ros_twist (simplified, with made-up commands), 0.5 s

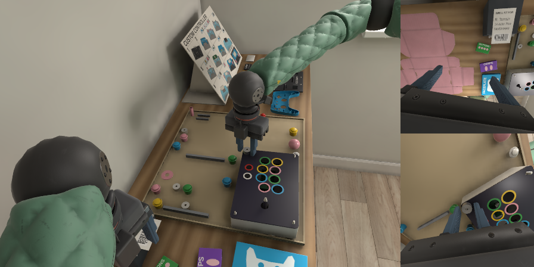R 761 -76 870, 0 0 -100, -100 3 0, 31. L 742 394 1043, 0 0 -100, 0 -100 0, 110. Base. Camera 514 461 1447, 46 -61 -65, -84 -52 -11

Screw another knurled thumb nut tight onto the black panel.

right_twist: {linear: {x: 0.006, y: 0.006, z: 0.037}, angular: {x: 0.01, y: -0.01, z: 0.09}}
right_gripper: {position: 0.035}
left_twist: {linear: {x: 0.000, y: 0.000, z: 0.000}, angular: {x: 0.00, y: 0.00, z: 0.00}}
left_gripper: {position: 0.110}
cmd_vel: {linear: {x: 0.000, y: 0.000}, angular: {z: 0.000}}
